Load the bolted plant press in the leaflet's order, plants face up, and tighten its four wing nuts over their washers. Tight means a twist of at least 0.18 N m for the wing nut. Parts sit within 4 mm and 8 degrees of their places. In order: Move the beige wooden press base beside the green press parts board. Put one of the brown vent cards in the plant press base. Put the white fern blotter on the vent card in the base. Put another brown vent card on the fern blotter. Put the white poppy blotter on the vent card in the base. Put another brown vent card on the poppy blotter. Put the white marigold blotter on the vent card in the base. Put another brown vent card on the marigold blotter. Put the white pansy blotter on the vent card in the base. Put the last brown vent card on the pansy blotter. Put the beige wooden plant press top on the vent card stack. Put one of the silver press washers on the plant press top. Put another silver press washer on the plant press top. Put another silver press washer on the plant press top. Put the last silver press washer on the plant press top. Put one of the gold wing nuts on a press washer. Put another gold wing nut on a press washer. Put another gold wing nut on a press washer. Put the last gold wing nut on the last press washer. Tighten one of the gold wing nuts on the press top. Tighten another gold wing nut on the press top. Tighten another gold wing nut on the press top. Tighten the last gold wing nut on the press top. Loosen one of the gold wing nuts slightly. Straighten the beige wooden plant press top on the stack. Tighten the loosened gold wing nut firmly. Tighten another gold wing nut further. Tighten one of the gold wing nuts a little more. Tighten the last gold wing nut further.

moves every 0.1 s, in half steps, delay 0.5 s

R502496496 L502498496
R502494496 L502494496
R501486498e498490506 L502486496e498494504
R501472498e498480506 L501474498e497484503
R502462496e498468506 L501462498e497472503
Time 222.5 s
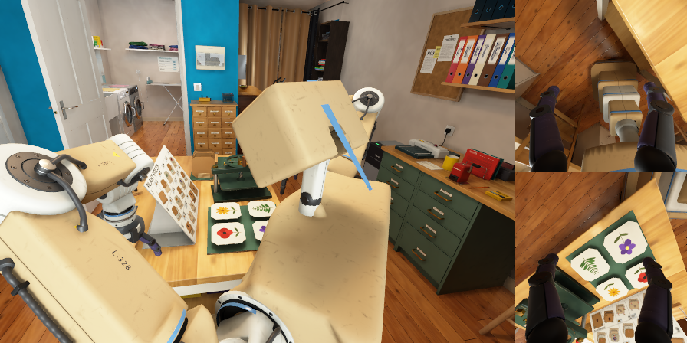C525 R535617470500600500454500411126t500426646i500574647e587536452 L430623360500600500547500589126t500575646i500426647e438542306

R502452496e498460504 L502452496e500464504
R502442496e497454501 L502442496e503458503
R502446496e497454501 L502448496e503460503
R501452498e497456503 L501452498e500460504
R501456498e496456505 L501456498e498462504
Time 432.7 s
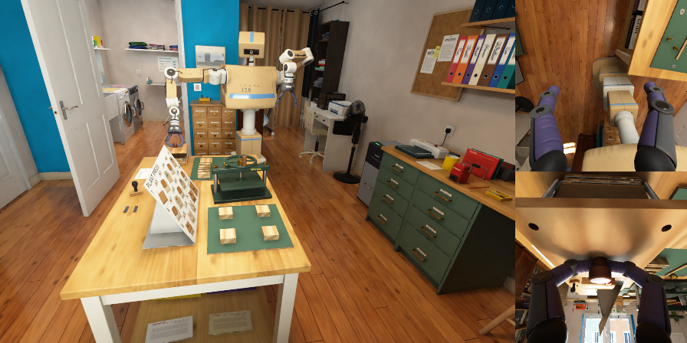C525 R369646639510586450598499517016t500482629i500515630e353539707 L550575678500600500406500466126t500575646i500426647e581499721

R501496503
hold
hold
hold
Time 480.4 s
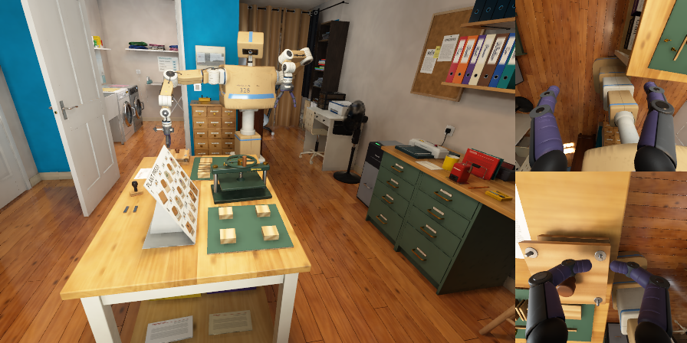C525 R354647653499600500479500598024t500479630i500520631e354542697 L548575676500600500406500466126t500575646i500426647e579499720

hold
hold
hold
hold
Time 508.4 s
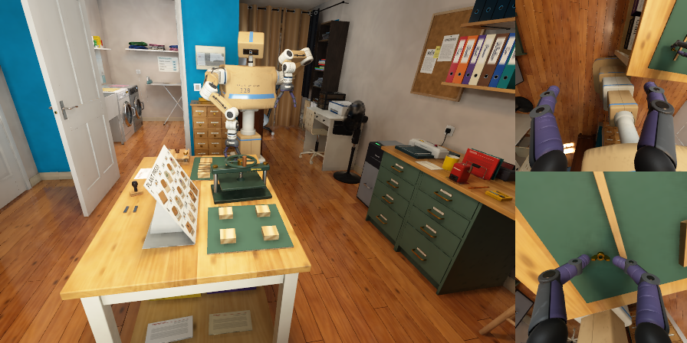C525 R462662640500600500403500525033t500475646i500525646e425555656 L548575676500600500406500466126t500575646i500426647e579499720

R499494502t500512496i500483494
R495482502500502500500t500513496i500483494
R483470504500504500500t500511497i500486496e485476494
R449456507500512500500t500506499i500492498
R420450510500520500500t500493504i500511506
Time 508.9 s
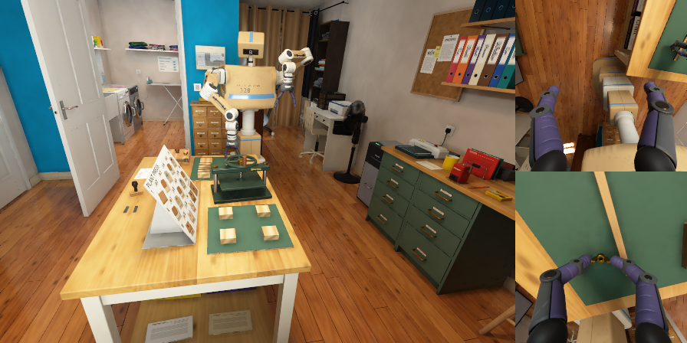C525 R462663640500600500403500525027t500477646i500521646e424556656 L548575676500600500406500466126t500575646i500426647e579499720

R433464509500518500500
Rt500494503
hold
hold
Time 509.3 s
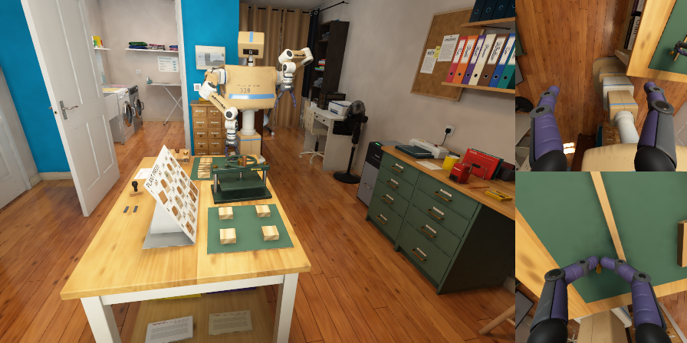C525 R461660640500600500404501526000t500489642i500506641e422553655 L548575676500600500406500466126t500575646i500426647e579499720

R529498503500498500500t500494500i500507500
R554500505500496500500
R579500507500492500500
R586502507499490502500
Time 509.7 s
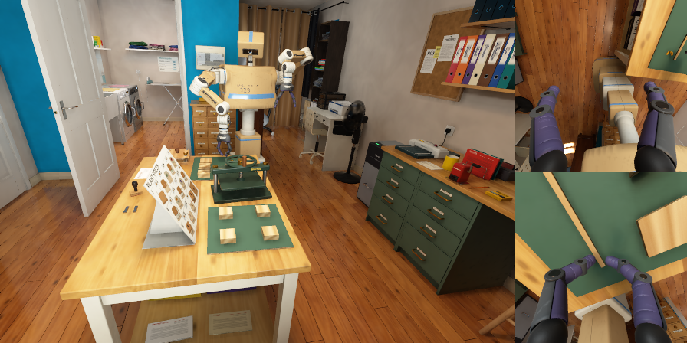C525 R449654641501600499407501536016t500483646i500515646e410548655 L548575676500600500406500466126t500575646i500426647e579499720

R571508507499490502500
R547512506500492500500
R523510503
R508504501
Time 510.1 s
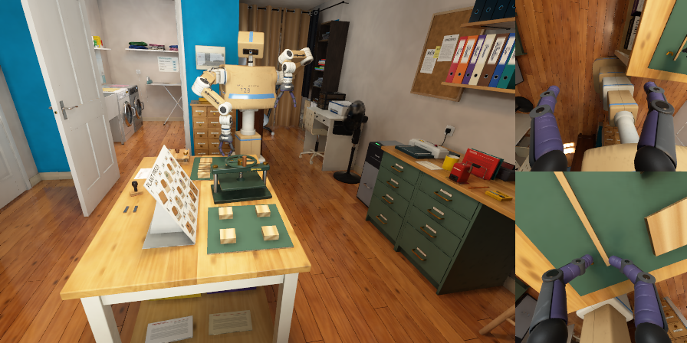C525 R454654641501600500406501535026t500478646i500521647e414549655 L548575676500600500406500466126t500575646i500426647e579499720

R501500503
hold
hold
R498506499500496500500
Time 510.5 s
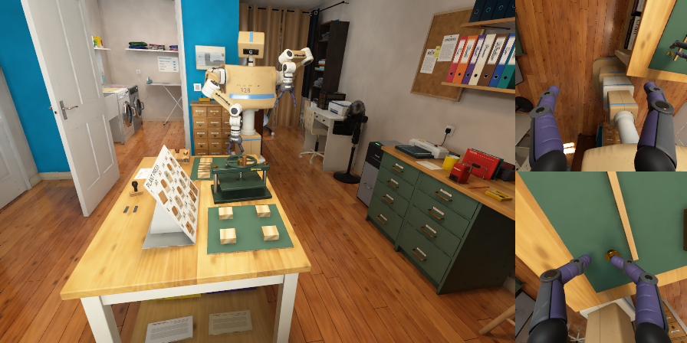C525 R469657642500600500404500528029t500477646i500523647e429552656 L548575676500600500406500466126t500575646i500426647e579499719

R496514498499494502500
R496518498
R497516501
R499512502
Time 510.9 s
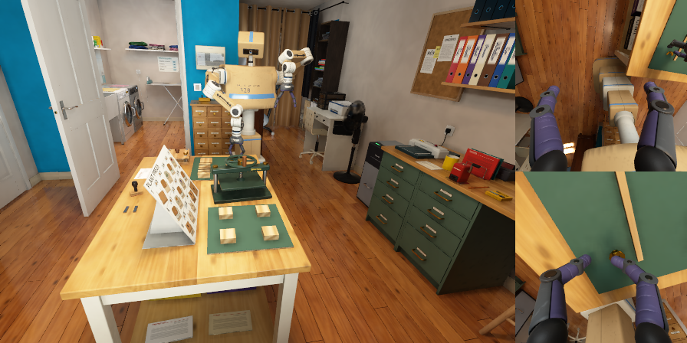C525 R469657642500600500404500528029t500477646i500523647e429553656 L548575676500600500406500466126t500575646i500426647e579499720

R500508504
hold
R499500502
Ri500502501
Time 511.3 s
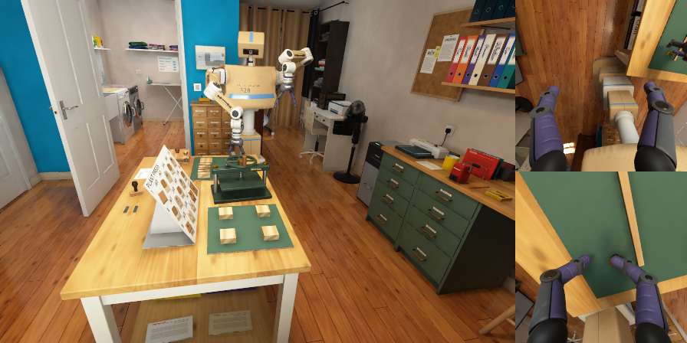C525 R469661641499600500403499526030t500477646i500523647e431554656 L548575676500600500406500466126t500575646i500426647e579499720

R498500499
R499500497i500503501
R501500498
R501500498
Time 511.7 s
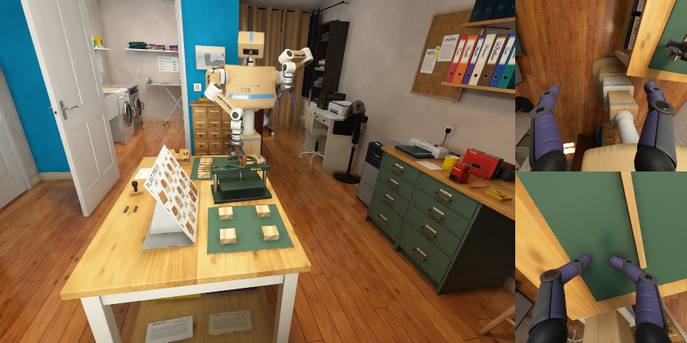C525 R469662641499600500403499526028t500477646i500521646e431556657 L548575676500600500406500466126t500575646i500426647e579499720

R499500497i500504501
R499502497
R498502499i500504502
R498502499
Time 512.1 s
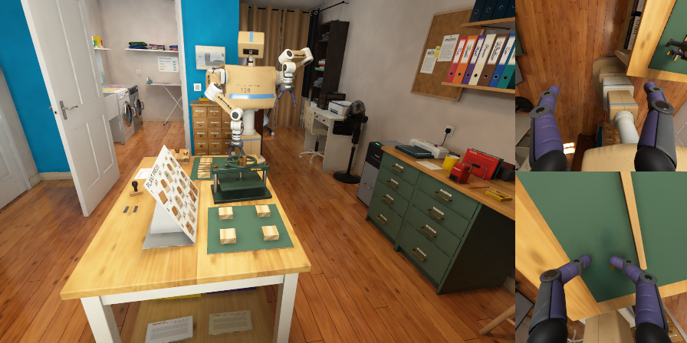C525 R469662641499600500403499526028t500477646i500521646e432556657 L548575676500600500406500466126t500575646i500426647e579499720

hold
R499504502
R500502500
R501502498i500499499
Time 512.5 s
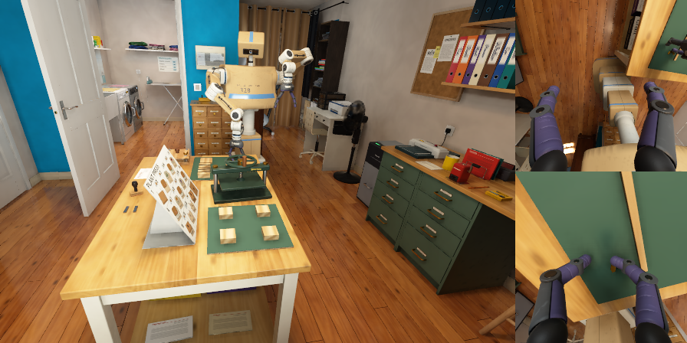C525 R469663639499600500403499526028t500477646i500522646e433556657 L548575676500600500406500466126t500575646i500426647e579499720

Ri500498499
R500500500
R500500500
R500500500
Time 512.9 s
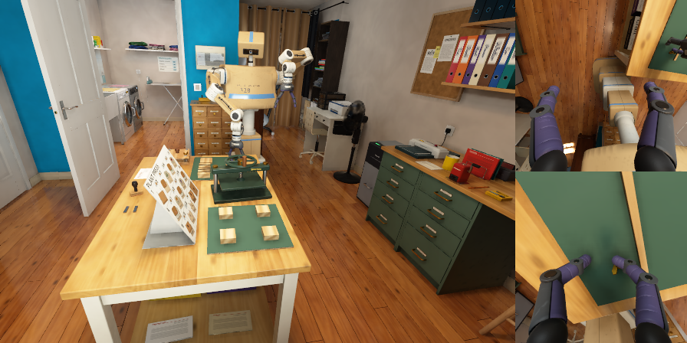C525 R469664639499600500403499526032t500477646i500525648e433557657 L548575676500600500406500466126t500575646i500426647e579499720

R498498499
R499496497
R499492497
R500482500
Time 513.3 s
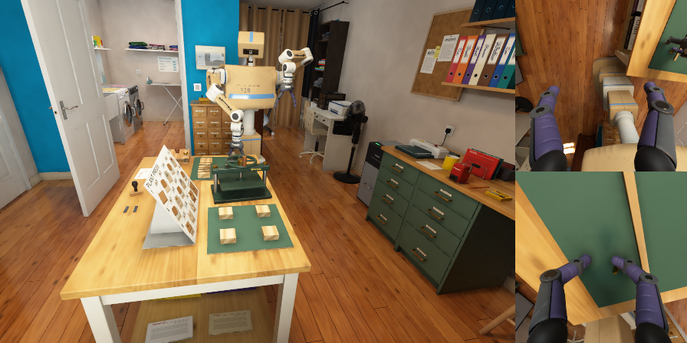C525 R470665638499600500403499526030t500477646i500524647e434558658 L548575676500600500406500466126t500575646i500426647e579499720

R499474502t500495500i500505500
R493470508
R485472515t500496500
R477476525
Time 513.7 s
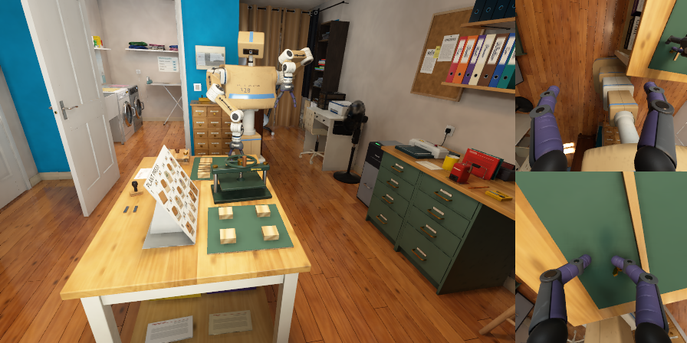C525 R470665637499600500403499526030t500477646i500523647e434558658 L548575676500600500406500466126t500575646i500426647e579499720

R472482527
R475488524
R485492515
R493494508
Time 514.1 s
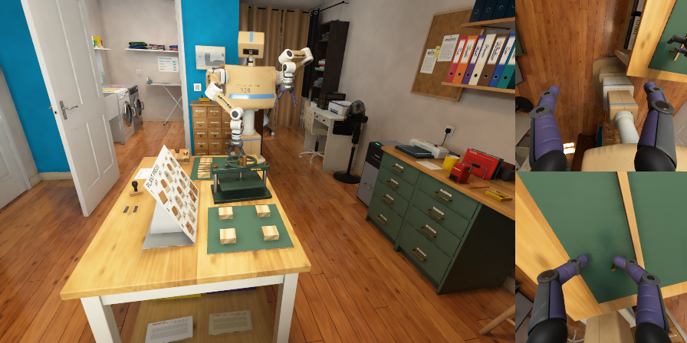C525 R468660638499600500403500526039t500472646i500528647e430554656 L548575676500600500406500466126t500575646i500426647e579499720

hold
hold
R501498503
hold
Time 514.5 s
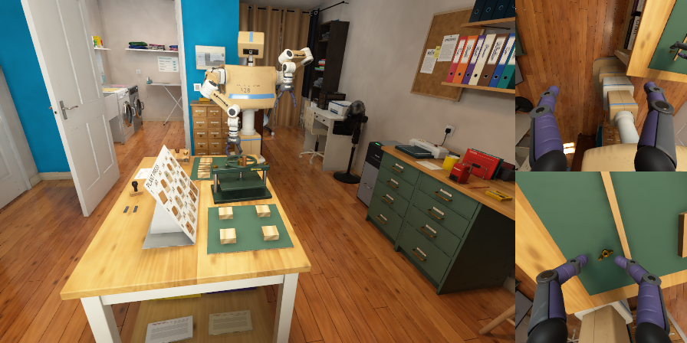C525 R464657642500600500403500526040t500472646i500528647e425552655 L548575676500600500406500466126t500575646i500426647e579499720

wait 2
R498496504500482500500
R498494504501462498500
R497490503501442498500
R497492503500432500500e503492499
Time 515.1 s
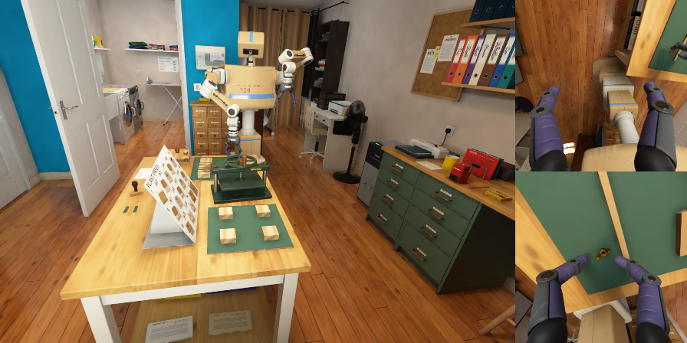C525 R463657643499600500403499526040t500472646i500528647e424552655 L548575676500600500406500466126t500575646i500426647e579499720

R496502505500434500500e502500501
R498512506500446500500
R498520504500468500500e502522505
R499522502500486500500t500506500i500493500e501530507
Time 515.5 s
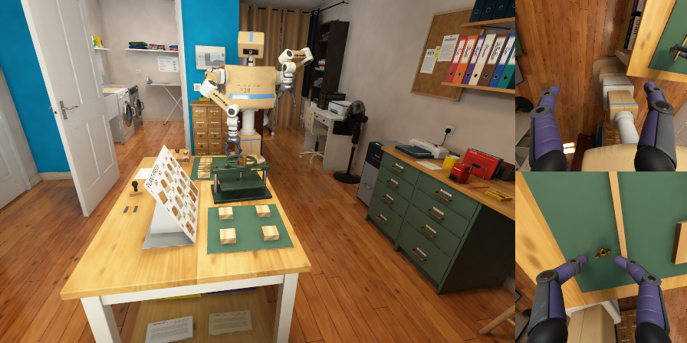C525 R463657643500600500400500509040t500472646i500528647e424551655 L548575676500600500406500466126t500575646i500426647e579499720

R498522504t500502500i500496499
R501518503t500506498i500490497
R499510502t500505500i500494500
R499502502i500497501
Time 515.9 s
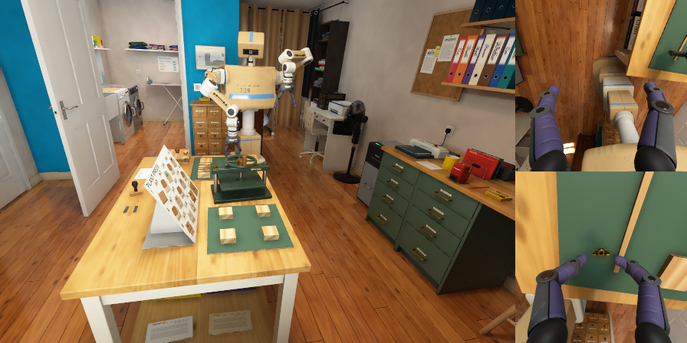C525 R463658643500600500406500467040t500472646i500528647e424550655 L548575676500600500406500466126t500575646i500426647e579499720

Rt500501500i500497500
Rt500506498i500489496
Rt500511496i500482493
R498496504t500511496
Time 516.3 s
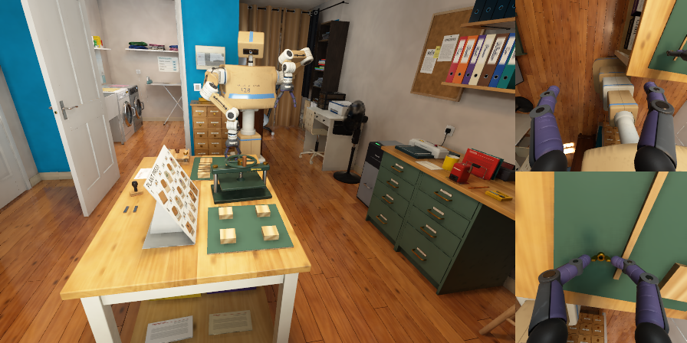C525 R463663643500600501407500464027t500477645i500521646e425555656 L548575676500600500406500466126t500575646i500426647e579499719

R497488503498502499500t500513495i500481493
R490476504498504499500t500513496
R463462506500516500500
R432450509500528500500
R407448510500542500500
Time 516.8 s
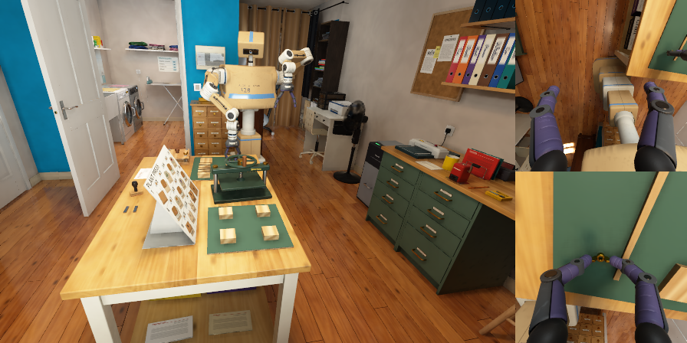C525 R463663643500600500406500465025t500478646i500520646e425555656 L548575676500600500406500466126t500575646i500426647e579499719

R396450511503550499500
R396458511502556501500
R394460511502560501500
R398464512502560501500
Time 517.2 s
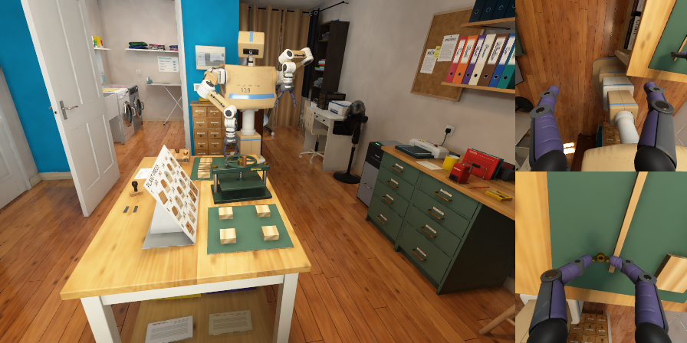C525 R458658644500600500404500472025t500478646i500520646e420553655 L548575676500600500406500466126t500575646i500426647e579499719

R396466511502562501500
R400472511502562501500
R399474510502564501500
R400476513501564503500
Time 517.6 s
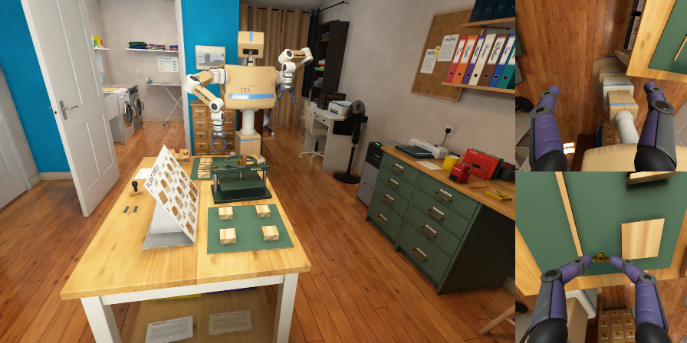C525 R434648645501600499401501513025t500478646i500520646e393545659 L548575676500600500406500466126t500575646i500426647e579499719

R398478512499564502500
R399480510499564502500
R399482510500562500500
R398486512502562501500
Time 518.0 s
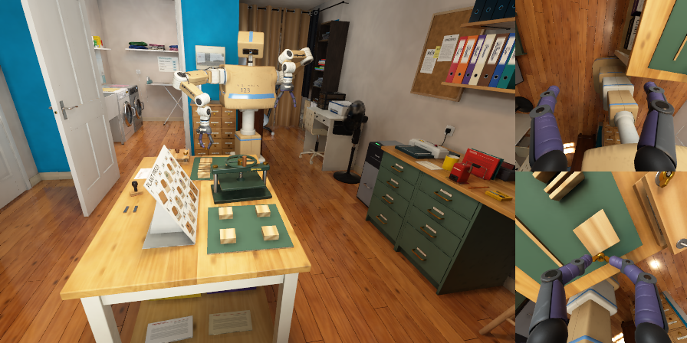C525 R413642647501600500416501554025t500478646i500520646e374542670 L548575676500600500406500466126t500575646i500426647e579499720

R395490513502564501500
R396494511499560502500
R396498511499558502500
R400502511499552502500
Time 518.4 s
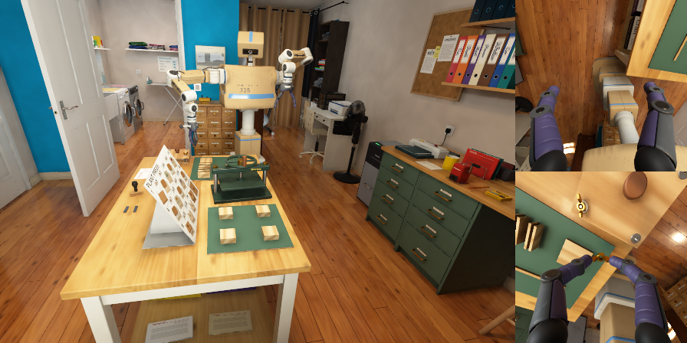C525 R395639649501600500443501582025t500478646i500520646e364541681 L548575676500600500406500466126t500575646i500426647e579499720

R414506510499544502500
R430506508499532502500
R448506507499522502500
R470502505499512502500
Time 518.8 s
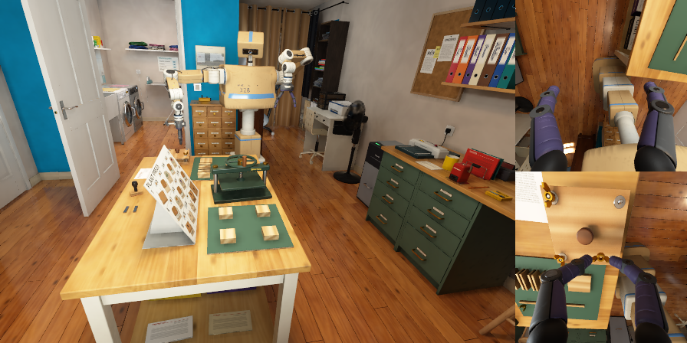C525 R370638651501600500489500599025t500478646i500520646e355541695 L548575676500600500406500466126t500575646i500426647e579499719

R488500504
R498498504
R503498503500500500500
hold
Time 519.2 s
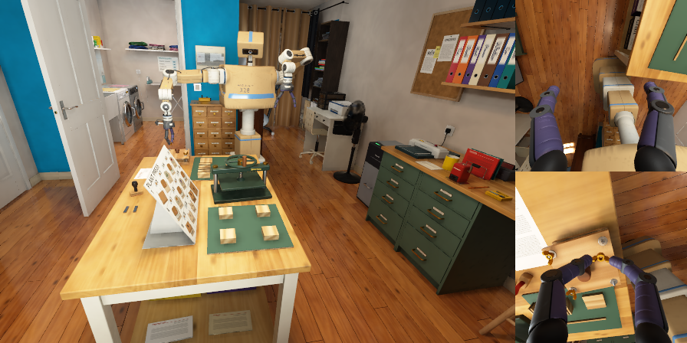C525 R355640652501600500514500599025t500478646i500520646e353541698 L548575676500600500406500466126t500575646i500426647e579499720

R501496503
hold
hold
hold
hold
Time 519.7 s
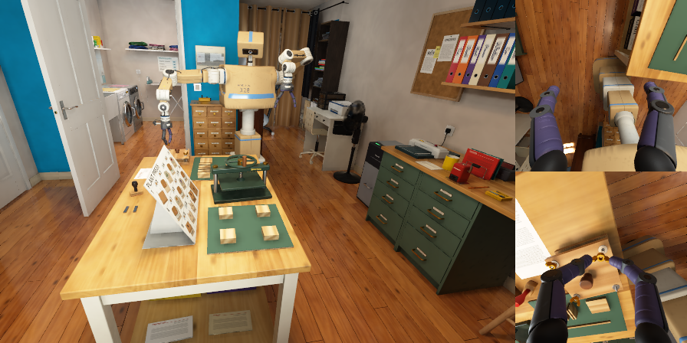C525 R353641652501600500516500599025t500478646i500520646e353541698 L548575676500600500406500466126t500575646i500426647e579499720

hold
R503496503
hold
R503496503
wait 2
R502506505
R506514507
R506522507501500503500
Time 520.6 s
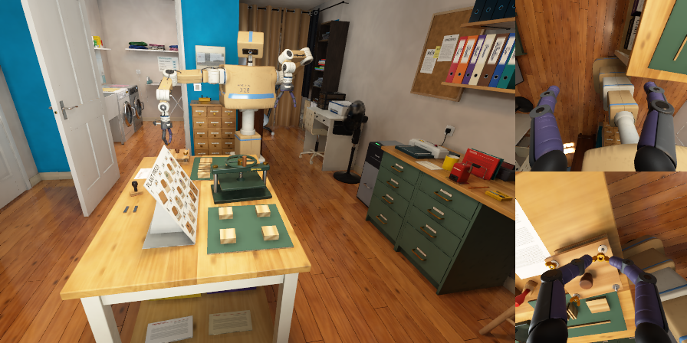C525 R353641652501600500516500599025t500478646i500520646e353541698 L548575676500600500406500466126t500575646i500426647e579499720

R504522506
R500518504
R501514503498502499500
R501508503498510499500
R501504503500522500500
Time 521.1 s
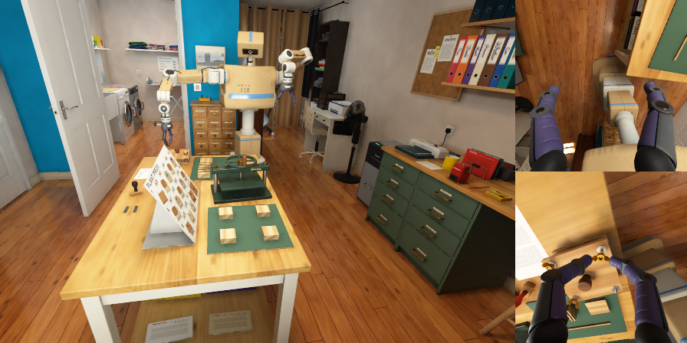C525 R354643653501600500516500599025t500478646i500520646e353541698 L548575676500600500406500466126t500575646i500426647e579499720

R503500503500540500500
R504498502500554500500t500509497i500486496
R504498502500552500500t500503499i500495499
R504498502500538500500t500499500i500501500
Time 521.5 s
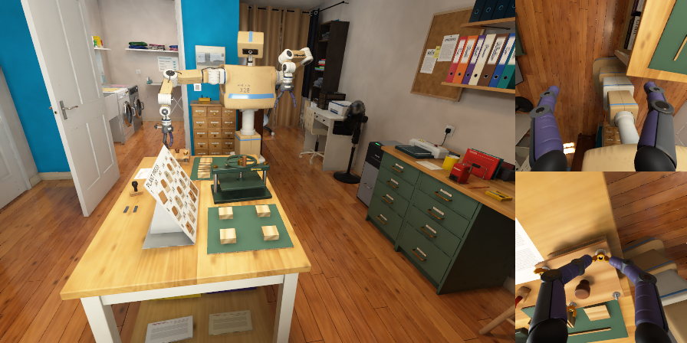C525 R354648653500600500519500598025t500478646i500520646e354542695 L548575676500600500406500466126t500575646i500426647e579499720

R504498502500522500500t500497500i500503500
R504496502t500495500i500505500
R501488503t500495500i500506500
R500478504
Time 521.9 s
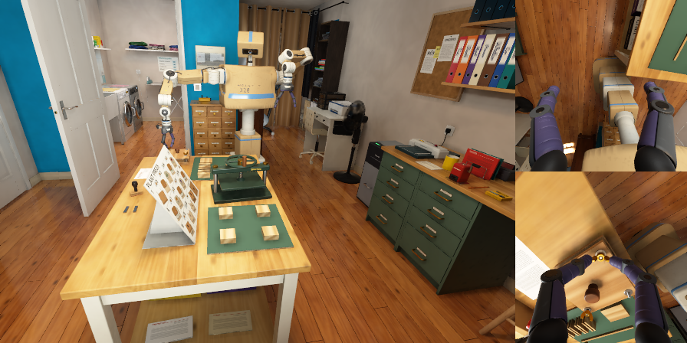C525 R354648653500600501548499587026t500478646i500521646e355542695 L548575676500600500406500466126t500575646i500426647e579499719

R500462504
R501452503
R501460503
R501478503500500500500
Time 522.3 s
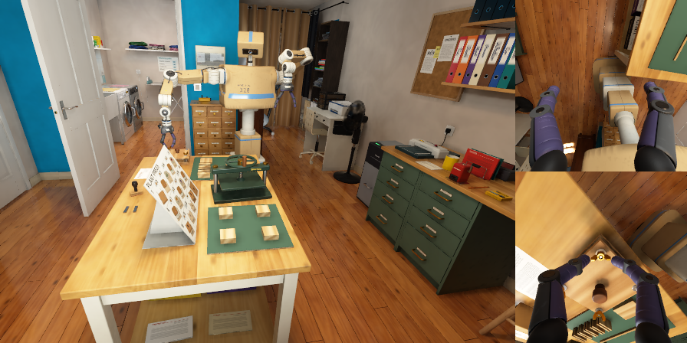C525 R354648653500600501557499582034t500474646i500524646e355542695 L548575676500600500406500466126t500575646i500426647e579499719

hold
hold
hold
hold
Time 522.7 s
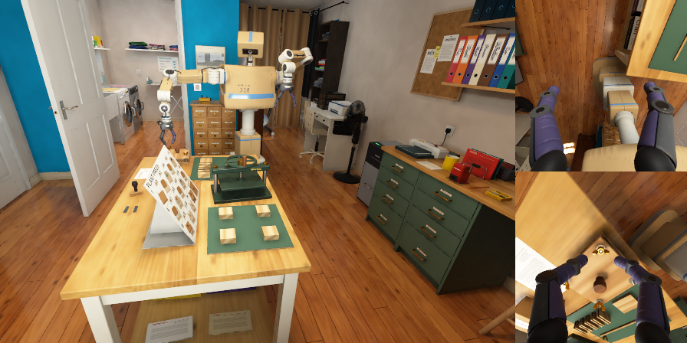C525 R354641653500600500557500582040t500471646i500528646e353541698 L548575676500600500406500466126t500575646i500426647e579499720

hold
hold
hold
hold
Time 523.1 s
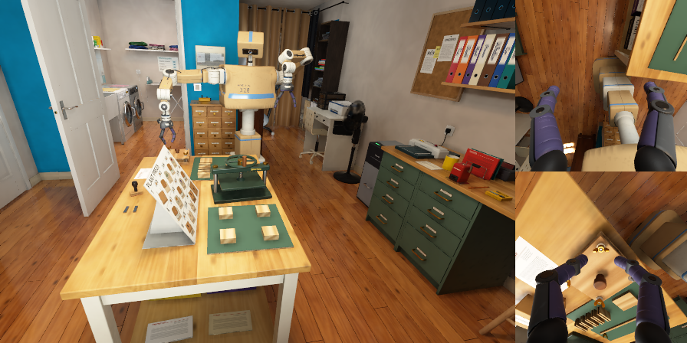C525 R354640653500600500557500582040t500471646i500528646e353541699 L548575676500600500406500466126t500575646i500426647e579499719

hold
hold
hold
R503488499500482500500
